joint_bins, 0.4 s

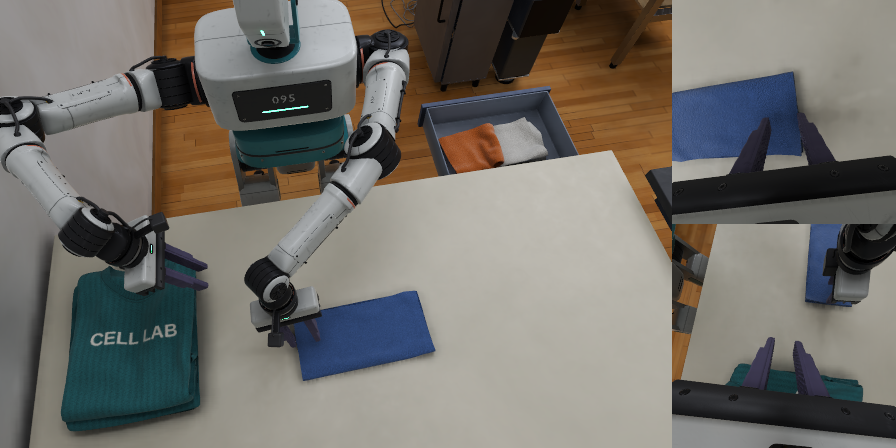R joints 126 55 -116 96 -50 78 -56, 463 -216 991, 0 42 -91, 100 1 0, 30. L joints 103 -14 -121 45 -70 78 57, 581 -31 850, 17 15 -97, 5 -99 -15, 43. Torso joints 278. Base. Camera 842 17 1871, -46 5 -89, 15 99 -2

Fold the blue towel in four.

128 128 128 128 128 128 128 60 116 121 125 114 124 127 124 92 128 128 128 128
